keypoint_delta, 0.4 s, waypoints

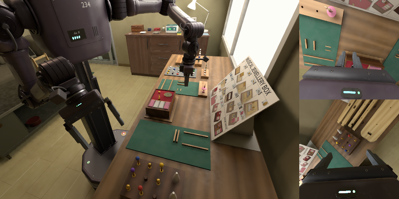R -155 320 278, 47 82 -32, -85 32 -43, 110. L 194 424 728, 0 100 0, -16 0 -99, 22. Base. Camera 550, -3 59 81, 100 5 0

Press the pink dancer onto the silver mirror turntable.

R500500500 L565500525525501503478501497 B500500500
